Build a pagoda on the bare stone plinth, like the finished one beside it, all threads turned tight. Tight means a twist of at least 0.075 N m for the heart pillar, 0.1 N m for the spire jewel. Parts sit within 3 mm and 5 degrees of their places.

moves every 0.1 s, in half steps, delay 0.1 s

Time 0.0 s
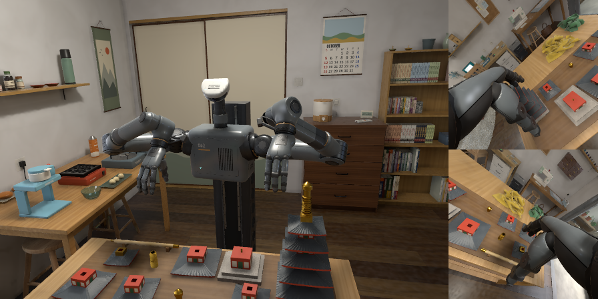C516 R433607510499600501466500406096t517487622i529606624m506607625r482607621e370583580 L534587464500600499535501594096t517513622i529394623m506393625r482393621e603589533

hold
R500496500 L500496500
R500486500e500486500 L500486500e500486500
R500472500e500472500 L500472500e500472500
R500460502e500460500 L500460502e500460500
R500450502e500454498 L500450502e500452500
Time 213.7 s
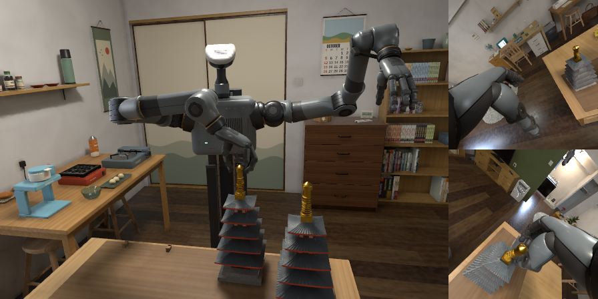C516 R507579467501600500600499497032t517522623i526571624m506570625r487540566e410540515 L619534474500600499502501600096t517513622i529394623m506393625r482393621e622547565

R502500502500466500500t500503500i500496500m500495500
R500500502500486500500m500498499
Rt502515495i499492497m500493497r500501498
R498500500500502500500t503527491i499487496m500489495r500500497
R500500500500508502500t503525491i499487496r500500497
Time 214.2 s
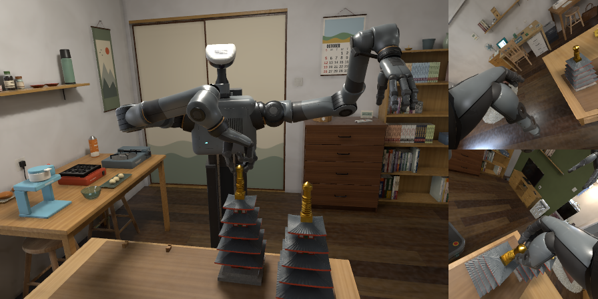C516 R507578467501600500596499526019t517529623i525564624m506564624r487540566e416544512 L619534474500600499502501600096t517513622i529394623m506393625r482393621e622547565

R500500500500520502500t503524491i499486496m500488495r500500497
R500500502500542500500t503524491r500500497
R500500502500566500500r500500497e455470524
R500500502500582500500t504526490i499486495m500488495r500500497e455448532
R500502502500590500500t504528489i499484495m500487495
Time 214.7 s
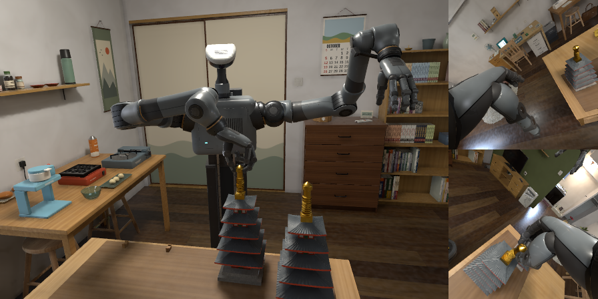C516 R507578467500600500600500496017t516530623i525564625m506563624r487540561e410541515 L619534474500600499502501600096t517513622i529394623m506393625r482393621e622546565

R500502502502592500500t504530487i499483494m500486494r500501498e481448525
R502502502502592500500m500485494r500501498
R502502500500596500500t505529488m500486494e518454507
R500502500500604500500t505528489i499484494r500501499
R500502500500610502500t504526490i499485495m500487495e561464486
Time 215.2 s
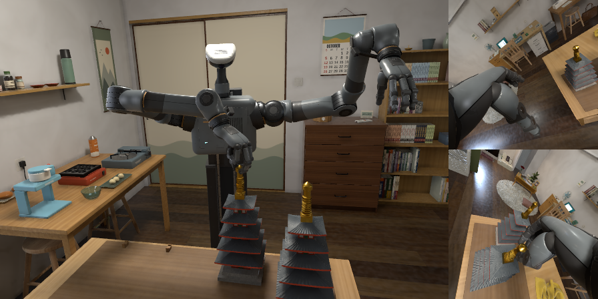C516 R507578468501600501569500428017t516531623i525564625m506564624r487541558e407527520 L619534474500600499502501600096t517513622i529394623m506393625r482393621e622546565

R502502500500614502500t504525490m500488495r500501499
R500502498500616502500i499486495e599472477
R500502498502618502500t504524491
R500502498502618502500e613488484
R498504500502618502500e620470504
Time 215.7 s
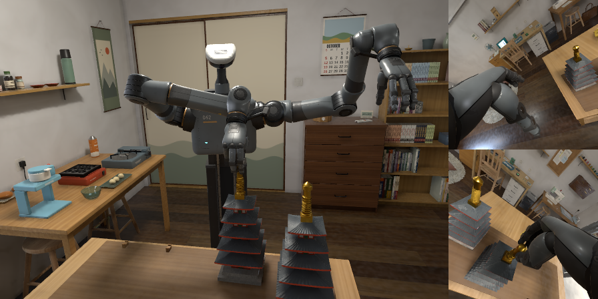C516 R508578467502600500463501407017t516530623i525564624m506563624r486543556e428520515 L619534475500600499502501600096t517513622i529394623m506393625r482393621e622546565

R498504500502608504500t502517495i499491497m500493497e621450528
R498502500502582504500t500504499i500498500m500498500e599456533
R498502502500554502500t500499500i500501500m500501500e567474526
Ri500502500m500502500e533484517
R498502500502498500500t500499500i500502500m500502500
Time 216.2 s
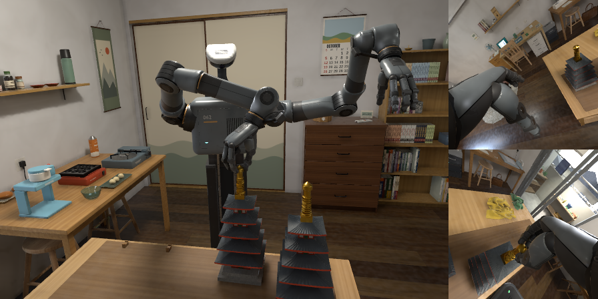C516 R508578467500600500406500465020t516528623i525564625m506564624r486543556e454511520 L619534475500600499502501600096t517513622i529394623m506393625r482393621e622546565

R498502500502472500500t500499500i500503500m500503500e486484508
R498500502500448500500t500494500i501506500m500506500r500499503
R498498502500418500500t501494500r500499505
R500500502500394498500r500499505
R498500502500384498500t500499500r500499506
